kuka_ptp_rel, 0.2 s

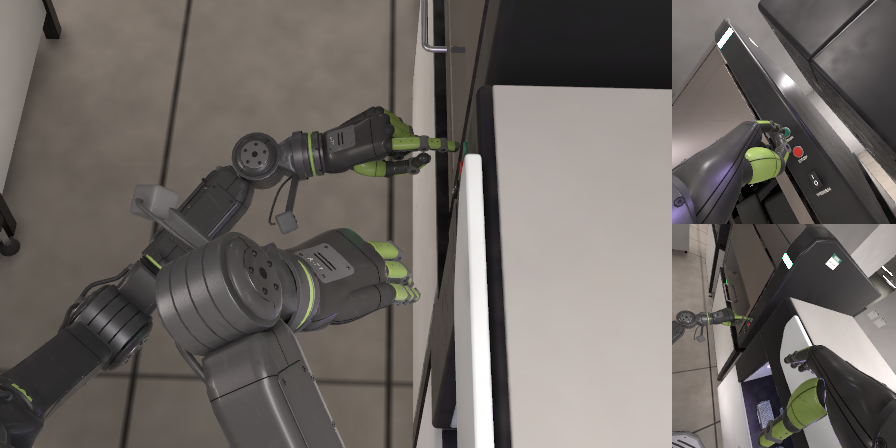R joints 154 12 -92 73 -65 101 -117, 362 -4 1463, 0 0 -100, 100 0 0, 96, tips 15 -12 123, 21 106 124, 4 106 125, -13 107 122, -28 104 102. L joints 47 20 -7 62 101 -43 -72, 721 201 1109, 68 -54 -50, -39 32 -87, 0, tips 33 -78 95, 28 -110 121, 5 -40 64, -10 -37 59, -22 -37 55. Torso joints 477. Camera 114 -290 2241, 35 38 -86, 73 -68 -1

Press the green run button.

L: PTP_REL {A1 1.53, A2 -1.21, A3 -0.17, A4 -2.46, A5 -0.08, A6 0.04, A7 -1.32}
